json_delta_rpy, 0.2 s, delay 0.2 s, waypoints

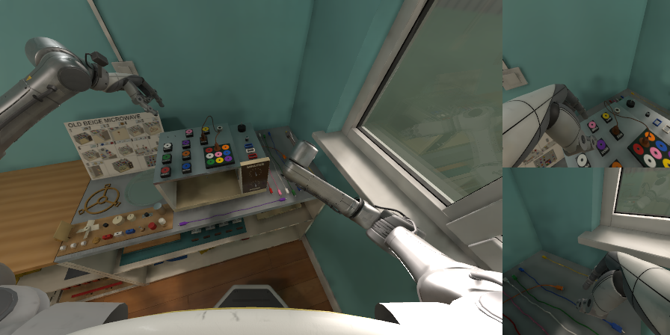R 698 -203 919, 46 31 -83, 45 -89 -8, 10, tips 15 32 135, 16 70 136, 7 47 80, -11 44 71. L 666 324 1187, 0 -49 -87, -100 0 0, 22, tips 14 -24 134, 16 -77 136, 7 -47 80, -11 -43 71. Base. Head 0 49. Camera 133 1 1484, 66 0 -75, 0 -100 0

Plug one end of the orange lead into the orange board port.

{"right": {"position": {"x": 89.6, "y": -9.6, "z": -47.5}, "rotation": {"roll": -3.9, "pitch": 0.4, "yaw": 1.0}, "grip": 0.09, "thumb": {"thumb_x": -0.5, "thumb_y": 0.2, "thumb_z": 0.0}, "index": {"index_x": -0.1, "index_y": -0.6, "index_z": 0.0}, "middle": {"middle_x": -0.1, "middle_y": 0.1, "middle_z": 0.2}, "ring": {"ring_x": 0.0, "ring_y": 0.1, "ring_z": -1.6}}, "left": {"position": {"x": 0.6, "y": 0.3, "z": -0.7}, "rotation": {"roll": 0.1, "pitch": -0.2, "yaw": 0.1}, "grip": 0.22, "thumb": {"thumb_x": -0.6, "thumb_y": 0.7, "thumb_z": -0.2}, "index": {"index_x": -0.2, "index_y": -0.1, "index_z": 0.3}, "middle": {"middle_x": -0.2, "middle_y": -0.3, "middle_z": 0.5}, "ring": {"ring_x": 0.0, "ring_y": -0.4, "ring_z": 0.2}}, "base": {"forward": -0.2, "left": -0.1, "turn_left": 0.0}, "head": {"pan": -0.1, "tilt": 0.0}}
